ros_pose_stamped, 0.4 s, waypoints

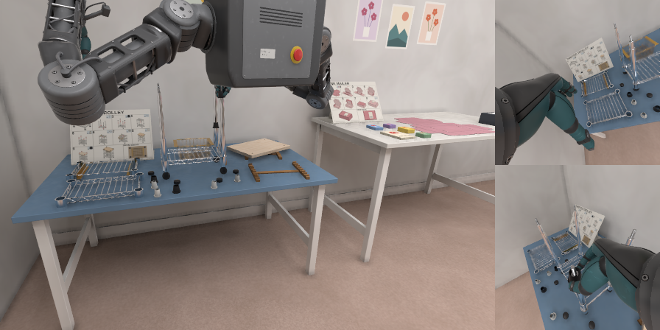R 428 -87 395, -34 51 -79, 90 42 -12, 13, tips 16 27 124, 15 65 125, 7 45 62, -10 43 56. L 295 458 500, 0 0 -100, -100 0 0, 96, tips 15 12 123, 21 -106 124, 4 -106 125, -13 -107 122. Base. Camera -744 535 529, 78 -52 -34, -55 -84 2
right_pose: {position: {x: 0.4278, y: -0.0875, z: 0.3954}, orientation: {x: -0.523, y: -0.788, z: -0.125, w: 0.300}}
right_gripper: {position: 0.0129}
right_thumb: {thumb_x: 0.0155, thumb_y: 0.0274, thumb_z: 0.1243}
right_index: {index_x: 0.0149, index_y: 0.0654, index_z: 0.1253}
right_middle: {middle_x: 0.0068, middle_y: 0.0453, middle_z: 0.0623}
right_ring: {ring_x: -0.0098, ring_y: 0.0427, ring_z: 0.0560}
left_pose: {position: {x: 0.2949, y: 0.4580, z: 0.4998}, orientation: {x: -0.707, y: 0.707, z: 0.000, w: 0.000}}
left_gripper: {position: 0.0960}
left_thumb: {thumb_x: 0.0150, thumb_y: 0.0120, thumb_z: 0.1231}
left_index: {index_x: 0.0211, index_y: -0.1056, index_z: 0.1242}
left_middle: {middle_x: 0.0040, middle_y: -0.1062, middle_z: 0.1253}
left_ring: {ring_x: -0.0125, ring_y: -0.1069, ring_z: 0.1215}
base: {forward: 0.0000, left: 0.0000, turn_left: 0.000}

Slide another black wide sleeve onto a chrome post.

right_pose: {position: {x: 0.4290, y: -0.0874, z: 0.3860}, orientation: {x: -0.525, y: -0.785, z: -0.119, w: 0.306}}
right_gripper: {position: 0.0000}
right_thumb: {thumb_x: 0.0145, thumb_y: 0.0394, thumb_z: 0.1213}
right_index: {index_x: 0.0170, index_y: 0.0538, index_z: 0.1224}
right_middle: {middle_x: 0.0068, middle_y: 0.0453, middle_z: 0.0622}
right_ring: {ring_x: -0.0098, ring_y: 0.0422, ring_z: 0.0563}
base: {forward: 0.0000, left: -0.0001, turn_left: 0.000}
